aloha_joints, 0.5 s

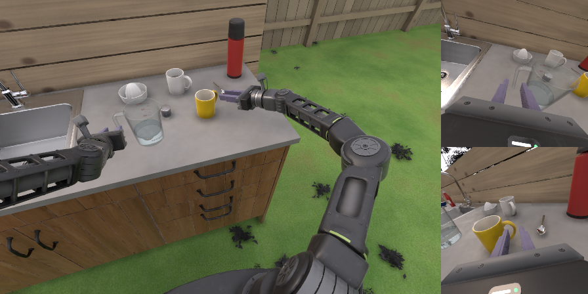R joints 53 62 59 70 5 28 95, 783 -271 74, 76 57 -30, 60 -80 0, 26. L joints 30 21 41 124 41 -32 116, 654 157 112, 88 -6 -47, -7 -100 0, 32. Torso joints 535. Camera 48 -24 631, 63 -20 -75, -30 -96 0
[0.519, 0.370, 0.716, 2.157, 0.714, -0.564, 2.018, 0.29, 0.927, 1.081, 1.027, 1.222, 0.095, 0.483, 1.653, 0.24, 0.535]

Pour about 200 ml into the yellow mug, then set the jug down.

[0.498, 0.442, 0.694, 2.092, 0.703, -0.570, 1.985, 0.29, 0.883, 1.096, 1.002, 1.196, 0.091, 0.455, 1.665, 0.24, 0.535]
